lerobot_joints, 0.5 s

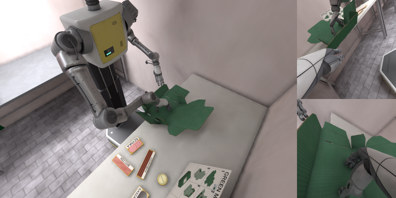R joints 41 23 -98 94 2 -43 64, 433 82 818, 0 1 -100, 60 80 1, 69, tips 12 7 133, 25 93 136, 6 92 135, -11 94 131. L joints -44 32 -4 117 63 -40 -58, 197 361 795, 7 -6 -100, -77 64 -9, 38, tips 30 -105 101, 29 -152 108, 5 -166 110, -19 -157 105. Torso joints 920. Base. Camera 743 -484 1723, -40 50 -77, 82 58 -5
{"right_j1.pos": 41.5, "right_j2.pos": 22.9, "right_j3.pos": -97.6, "right_j4.pos": 94.1, "right_j5.pos": 2.4, "right_j6.pos": -42.9, "right_j7.pos": 64.1, "right_grip.pos": 67, "right_thumb_x.pos": 11.5, "right_thumb_y.pos": 7.2, "right_thumb_z.pos": 133.3, "right_index_x.pos": 24.7, "right_index_y.pos": 93.4, "right_index_z.pos": 135.6, "right_middle_x.pos": 6.0, "right_middle_y.pos": 91.8, "right_middle_z.pos": 134.7, "right_ring_x.pos": -11.3, "right_ring_y.pos": 94.2, "right_ring_z.pos": 131.2, "left_j1.pos": -44.0, "left_j2.pos": 31.8, "left_j3.pos": -4.1, "left_j4.pos": 117.4, "left_j5.pos": 63.1, "left_j6.pos": -39.7, "left_j7.pos": -57.5, "left_grip.pos": 37, "left_thumb_x.pos": 30.4, "left_thumb_y.pos": -104.6, "left_thumb_z.pos": 101.1, "left_index_x.pos": 28.8, "left_index_y.pos": -152.3, "left_index_z.pos": 108.2, "left_middle_x.pos": 4.8, "left_middle_y.pos": -165.6, "left_middle_z.pos": 109.8, "left_ring_x.pos": -18.8, "left_ring_y.pos": -156.6, "left_ring_z.pos": 104.9, "t1.pos": 920.3, "forward.pos": 0.0, "left.pos": 0.0, "turn_left.pos": 0.0}

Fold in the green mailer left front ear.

{"right_j1.pos": 40.6, "right_j2.pos": 22.4, "right_j3.pos": -97.9, "right_j4.pos": 92.3, "right_j5.pos": 2.2, "right_j6.pos": -42.3, "right_j7.pos": 64.2, "right_grip.pos": 66, "right_thumb_x.pos": 11.5, "right_thumb_y.pos": 9.2, "right_thumb_z.pos": 133.6, "right_index_x.pos": 24.7, "right_index_y.pos": 93.3, "right_index_z.pos": 135.9, "right_middle_x.pos": 6.1, "right_middle_y.pos": 93.6, "right_middle_z.pos": 134.6, "right_ring_x.pos": -11.3, "right_ring_y.pos": 94.1, "right_ring_z.pos": 131.2, "left_j1.pos": -43.6, "left_j2.pos": 32.0, "left_j3.pos": -4.0, "left_j4.pos": 117.3, "left_j5.pos": 63.2, "left_j6.pos": -40.0, "left_j7.pos": -57.2, "left_grip.pos": 37, "left_thumb_x.pos": 30.2, "left_thumb_y.pos": -104.4, "left_thumb_z.pos": 101.4, "left_index_x.pos": 28.6, "left_index_y.pos": -155.6, "left_index_z.pos": 103.4, "left_middle_x.pos": 4.9, "left_middle_y.pos": -165.7, "left_middle_z.pos": 109.7, "left_ring_x.pos": -18.9, "left_ring_y.pos": -156.6, "left_ring_z.pos": 104.9, "t1.pos": 919.2, "forward.pos": 0.2, "left.pos": 0.0, "turn_left.pos": 0.0}
